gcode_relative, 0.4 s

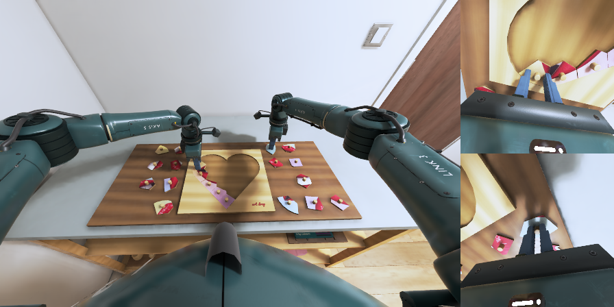R 631 -206 32, 0 0 -100, 96 -27 0, 11. L 527 114 38, 0 0 -100, -100 -7 0, 27. Base. Camera 111 -2 496, 71 -2 -70, -3 -100 0

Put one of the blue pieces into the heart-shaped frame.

T1 G91 G1 X-0.1 Y-0.2 Z12.8 A0.0 B0.0 C0.0 S0.0
T2 G91 G1 X-0.3 Y0.0 Z14.6
